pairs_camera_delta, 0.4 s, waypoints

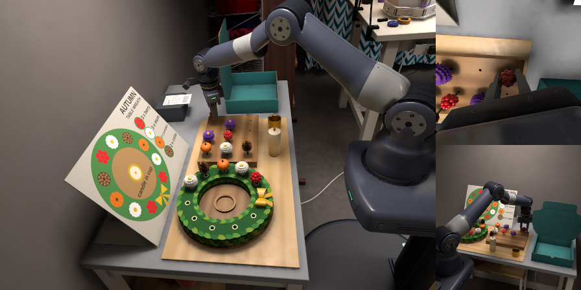R -14 -118 1126, 12 76 64, -22 -61 77, 32. Base. Camera 695, -12 -76 -64

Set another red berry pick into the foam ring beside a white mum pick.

position x=-9 y=-42 z=-49 rotation rx=+0.0 ry=-1.2 rz=-0.8 grip=-9 | base forward=+0 left=+0 turn_left=+0.0
